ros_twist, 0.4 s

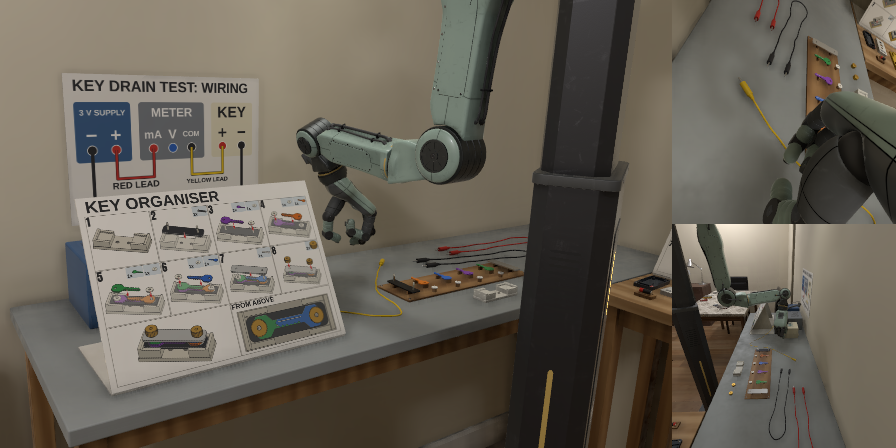R 388 -184 884, 16 10 -98, -73 -65 -19, 9, tips 22 36 128, 23 77 130, 8 52 89, -13 49 79. Base. Camera -211 1064 1265, 43 -87 -23, -89 -45 3

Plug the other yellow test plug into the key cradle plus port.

twist: {linear: {x: -0.010, y: -0.029, z: 0.034}, angular: {x: 0.00, y: 0.04, z: -0.05}}
gripper: {position: 0.012}
thumb: {thumb_x: 0.000, thumb_y: -0.004, thumb_z: 0.000}
index: {index_x: 0.000, index_y: 0.006, index_z: 0.000}
middle: {middle_x: 0.000, middle_y: 0.000, middle_z: 0.000}
ring: {ring_x: 0.000, ring_y: 0.000, ring_z: 0.000}
cmd_vel: {linear: {x: -0.001, y: 0.000}, angular: {z: -0.001}}
